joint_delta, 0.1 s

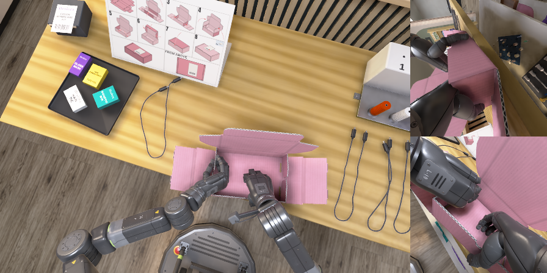R joints 34 12 -44 104 22 -87 27, 445 -7 880, -10 1 -99, 91 41 -9, 60, tips 15 6 124, 21 80 125, 4 82 124, -13 78 122, -28 80 109. L joints 23 39 -50 115 1 -43 -27, 497 126 897, 84 25 -49, -26 96 4, 0, tips 14 -38 124, 20 -51 125, 4 -51 125, -13 -51 122, -28 -49 109. Torso joints 343. Base. Camera 369 112 1823, 21 8 -97, 31 -95 -1

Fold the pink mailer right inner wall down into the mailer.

R495497499492492497511499t501503500i500500500m500502501r500500500l500500499 L496506497493497522498500t508474488i500517492m501505497r501505498l500500500 B500500500
